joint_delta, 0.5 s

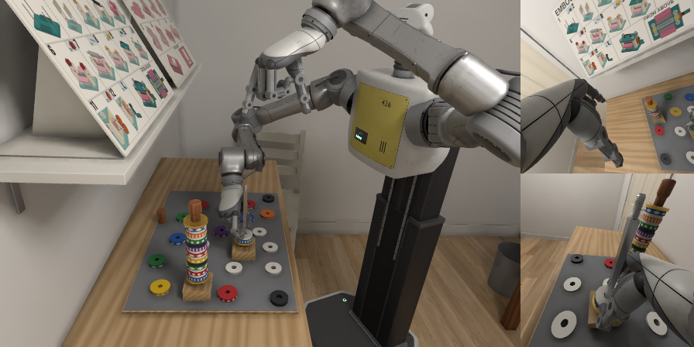R joints 50 44 -66 114 61 -46 38, 548 7 945, -29 29 -91, 68 73 1, 25, tips 15 21 122, 17 76 124, 7 48 70, -11 46 62. L joints 90 72 -46 120 85 -98 67, 588 232 1390, 0 0 -100, -100 0 0, 74, tips 9 10 133, 16 -112 134, 7 -47 80, -11 -43 71. Torso joints 811. Base. Camera 882 816 1569, -38 -82 -44, -92 40 5

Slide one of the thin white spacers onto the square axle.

R503502502501504499500501t500499500i500501500m500500500r500500500 L455495484536455521580479t503486501i500517501m500500501r500500500 B500500500
